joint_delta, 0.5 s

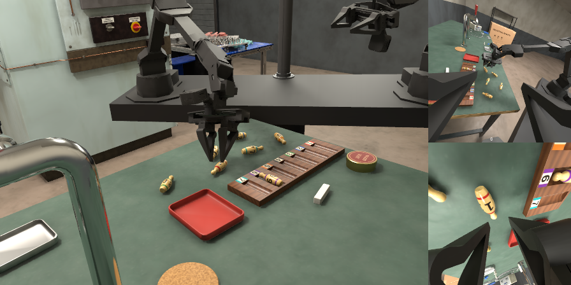R joints 39 42 72 -27 45 81, 568 -147 45, 50 -1 -86, 39 90 22, 29. L joints 54 -25 138 -19 -7 -156, 289 145 282, 54 -80 -28, -81 -58 10, 66. Camera 1252 -4 399, -89 -19 -41, -18 98 -5

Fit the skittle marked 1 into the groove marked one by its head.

R500503503499497501495
